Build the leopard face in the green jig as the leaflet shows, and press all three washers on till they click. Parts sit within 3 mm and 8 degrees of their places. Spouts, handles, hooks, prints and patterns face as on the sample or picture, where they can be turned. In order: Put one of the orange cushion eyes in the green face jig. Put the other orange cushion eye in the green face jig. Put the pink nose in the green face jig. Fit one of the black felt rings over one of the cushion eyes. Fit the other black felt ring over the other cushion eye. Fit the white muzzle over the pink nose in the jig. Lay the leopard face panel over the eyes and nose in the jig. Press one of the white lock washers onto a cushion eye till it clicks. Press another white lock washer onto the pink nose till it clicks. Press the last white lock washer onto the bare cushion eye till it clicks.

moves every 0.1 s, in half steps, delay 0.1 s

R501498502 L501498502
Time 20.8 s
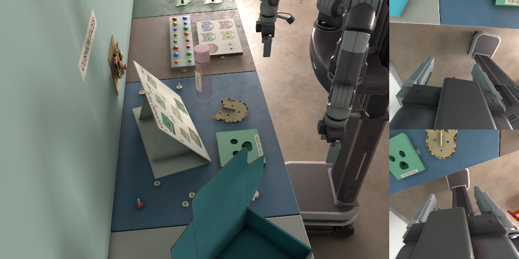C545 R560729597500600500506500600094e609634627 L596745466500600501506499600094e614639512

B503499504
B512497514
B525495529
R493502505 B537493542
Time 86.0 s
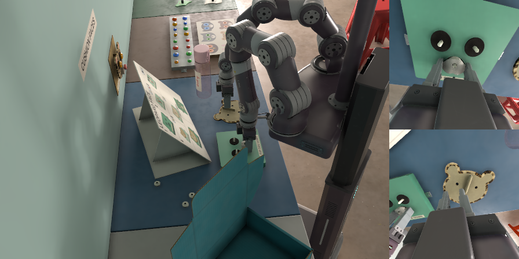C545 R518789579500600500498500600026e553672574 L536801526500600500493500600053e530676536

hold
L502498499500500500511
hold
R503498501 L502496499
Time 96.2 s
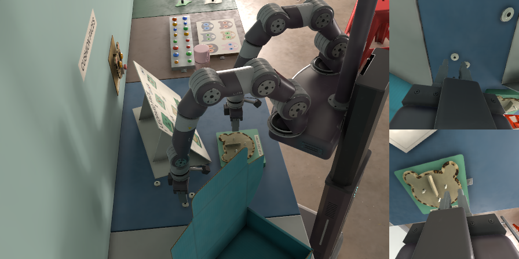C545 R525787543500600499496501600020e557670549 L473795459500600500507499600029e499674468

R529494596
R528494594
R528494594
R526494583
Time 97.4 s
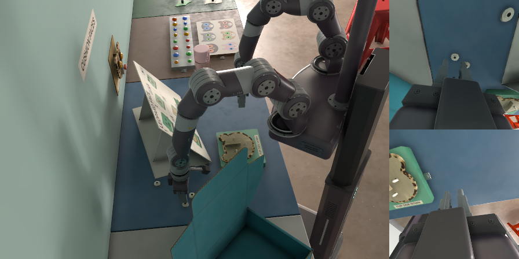C545 R533786575500600500496500600020e560664572 L472795459500600500507500600029e499674467

L501540502
L501538502
L503530501
L503518501
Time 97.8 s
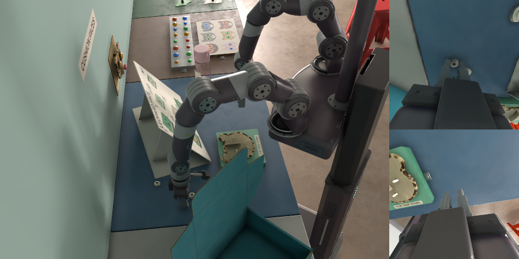C545 R533786575500600500496500600020e560664572 L472805460501600500507500600021e496681467

L503512501
L503508501
L504506500500500500479
hold
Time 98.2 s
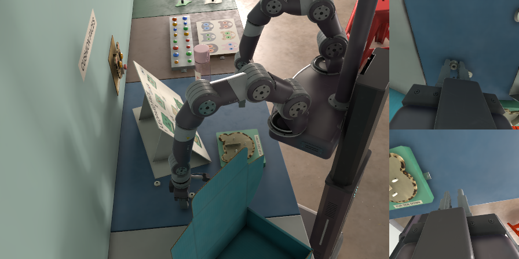C545 R534786575500600500496500600020e560664572 L472806460500600500507500600019e496684467

hold
hold
R503498501
hold
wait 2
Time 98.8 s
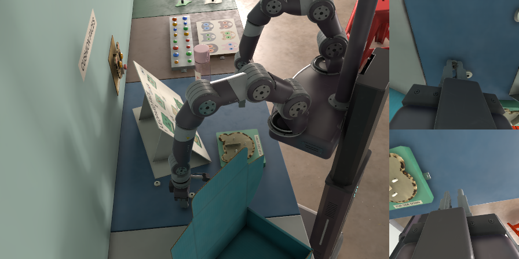C545 R534786575500600500496500600020e560665572 L472806460500600500507500600012e496684467

Re498500501 L504488500e512494502
L506466504
L515438515
L533422532500502500500
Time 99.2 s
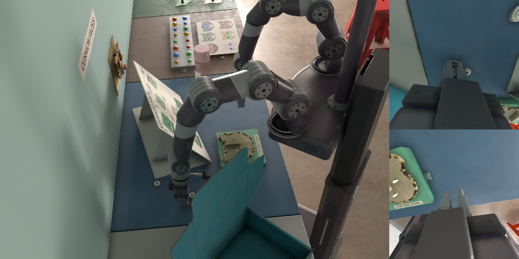C545 R533786575500600500496500600020e560664572 L472804460500600500507500600012e498681468

L552436552
L565462568502502499500
L570482575
L573494576
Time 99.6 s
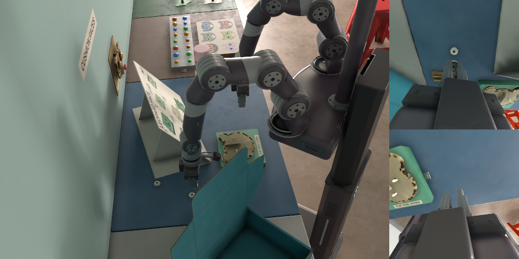C545 R534786575500600500496500600020e560664572 L482791470499600499508501600012e504668475

L573498578
L575498577502502499500
L575498577
L573498578
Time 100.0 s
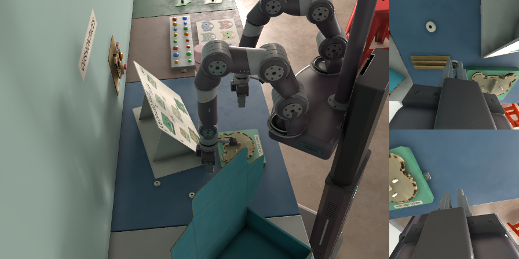C545 R533786575500600500496500600020e560664572 L499790489500600500509500600012e507664487

L573498578
L573498578502502499500
L574498575
L570500569
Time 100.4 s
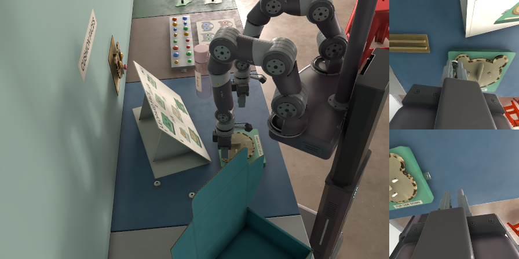C545 R533786575500600500496500600020e560664572 L514790506499600499510501600012e515663504

L552500552
L534498536
L520498516
hold
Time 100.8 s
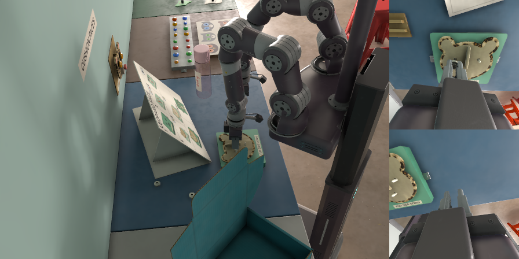C545 R534786575500600500496500600020e560664572 L524790516500600500510500600012e522663517

L502500499
hold
L503500501
L503512501500502500500
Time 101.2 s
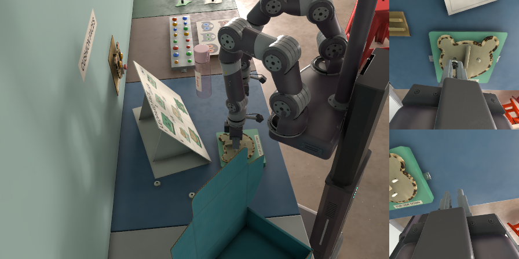C545 R533786575500600500496500600020e560664572 L524790516500600500510500600012e523664518

L503524501
L502524499
L502518499
L502514499
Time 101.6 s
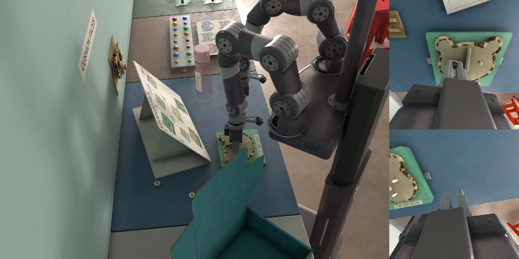C545 R533786575500600500496500600020e560664572 L524795516500600500511500599012e521668519

L502512499
L502512499
L503514501
L502520499
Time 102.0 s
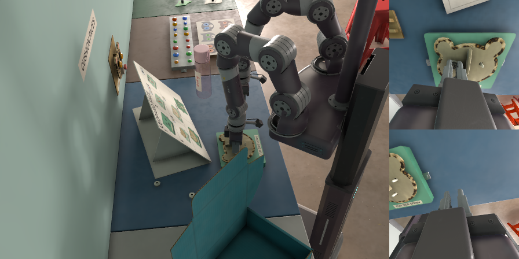C545 R534786575500600500496500600020e560664572 L524797516500600500511500599012e520671520

L504524498
hold
hold
L502512499
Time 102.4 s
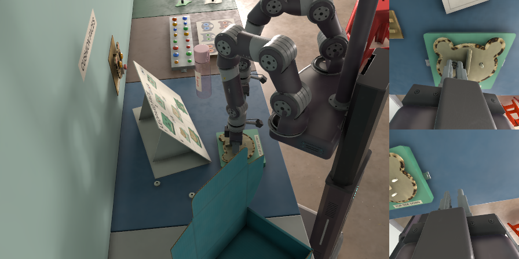C545 R534786575500600500496500600020e560664572 L524797517500600500511500599012e519671520

L502502499
L502500499
L502500499500500500510
L502500499500500500506
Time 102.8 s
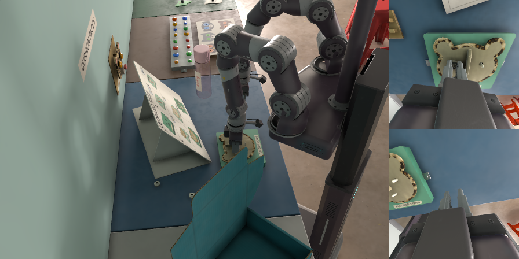C545 R533786575500600500496500600020e560665572 L524797517500600500511500599015e520671520

L504496500
L503484501
L497468497500500500510
L483464479
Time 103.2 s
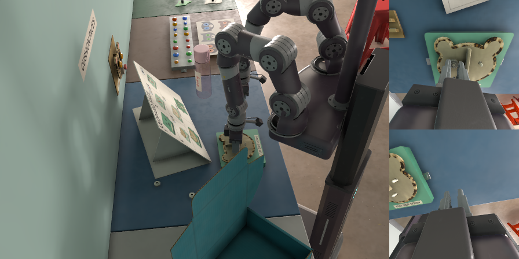C545 R533786575500600500496500600020e560664572 L524795517500600500511500599018e520669520

L464468461500498500500
L446478442
L434490430
L430496425498498501500e458498424
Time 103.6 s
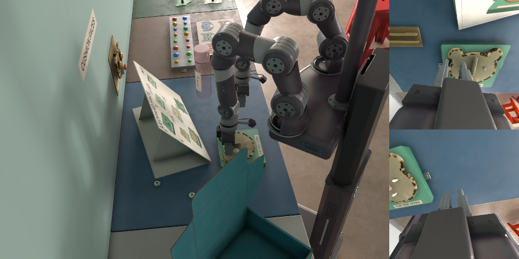C545 R534786575500600500496500600020e560664572 L515789507501600501510499600028e517662508

L429498428
L429500428499498503500
L432500429
L429500428
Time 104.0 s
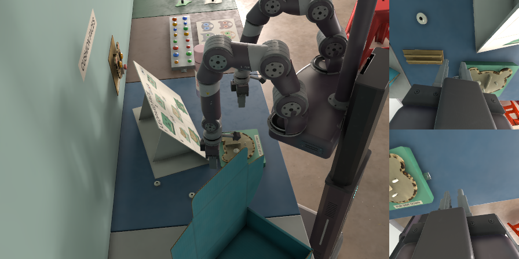C545 R533786575500600500496500600020e559664572 L499789491500600500509500600028e509663492

L428504426500498500500
Re502500499 L433514428e467524447
L440522434498498501500
L454522452
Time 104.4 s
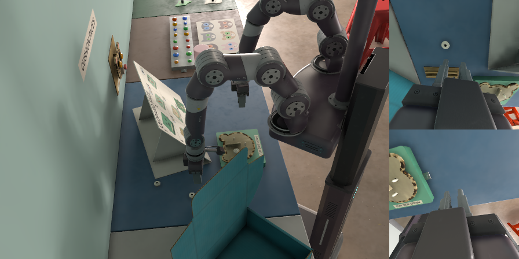C545 R533786575500600500496500600020e560664572 L484791475501600501508499600028e503666479

L473516470
L488508486
hold
hold
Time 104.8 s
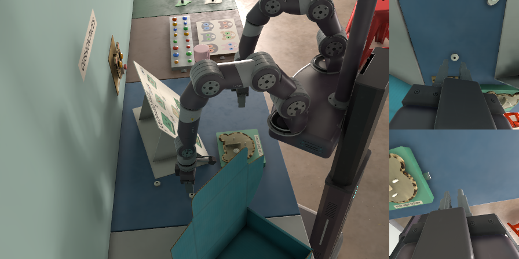C545 R533786575500600500496500600020e560664572 L478795469501600500507500600028e500671474

hold
L503516503499500503492
L505534502
L505540502500500500500
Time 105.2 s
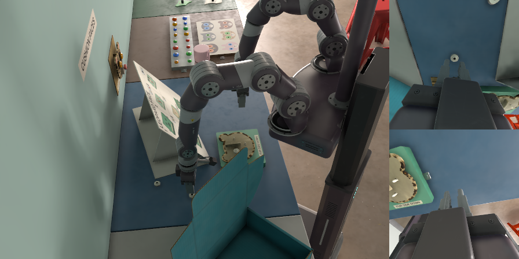C545 R533786575500600500496500600020e560664572 L479798469500600500507500600020e499673474

L503538503
L503530503
L504520500
L504512500
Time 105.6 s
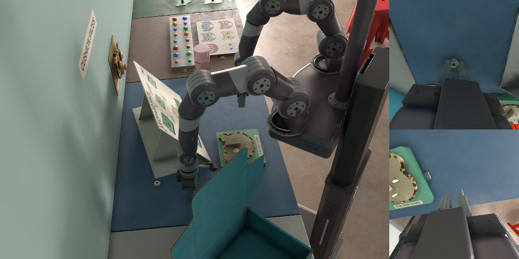C545 R533786575500600500496500600020e560664572 L479806470500600500507500600020e497680474

L503508501
L503506501500500500479
hold
hold
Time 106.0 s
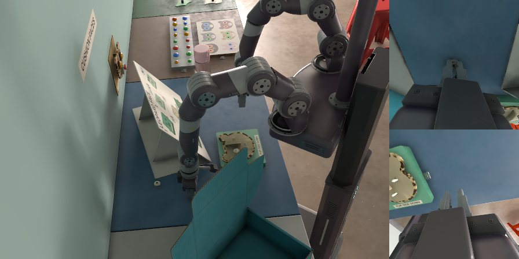C545 R534786575500600500496500600020e559664572 L479806470500600500507500600012e496682474

hold
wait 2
L503486501
L505464502
L517438515
